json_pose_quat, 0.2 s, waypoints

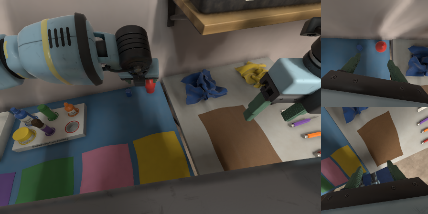R 314 -250 232, 2 0 -100, -15 -99 0, 70. L 566 6 116, 47 -2 -88, -7 -100 -2, 78. Base. Head -8 56. Camera 199 -10 477, 55 -8 -83, -14 -99 0
{"right": {"position": [0.314, -0.250, 0.232], "rotation": [0.001, -0.997, 0.073, -0.008], "gripper": 0.070}, "left": {"position": [0.566, 0.006, 0.116], "rotation": [0.001, -0.970, 0.037, -0.240], "gripper": 0.078}, "base": [0.000, 0.000, 0.000], "head": [-0.139, 0.976]}

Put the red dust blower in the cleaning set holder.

{"left": {"position": [0.584, -0.011, 0.111], "rotation": [-0.001, -0.969, 0.038, -0.243]}, "head": [-0.140, 0.975]}
